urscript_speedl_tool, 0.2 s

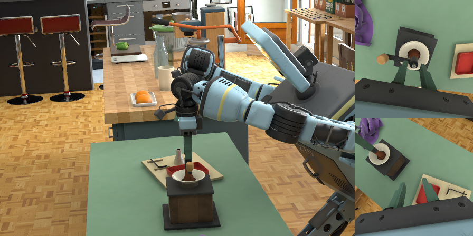R -6 592 1896, -30 87 -39, -80 -1 60, 40. L 5 630 1676, -1 100 0, -6 0 100, 30. Base. Camera 1626, -1 30 96, 100 4 0

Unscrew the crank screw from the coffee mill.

speedl(in_tool([0.000, 0.000, 0.000, 0.00, 0.00, 0.00]), a=5) # right
rq_move(161) # right
speedl(in_tool([-0.002, -0.001, 0.001, 0.00, 0.00, 0.69]), a=5) # left
rq_move(255) # left
set_base([0.000, 0.000, 0.00])
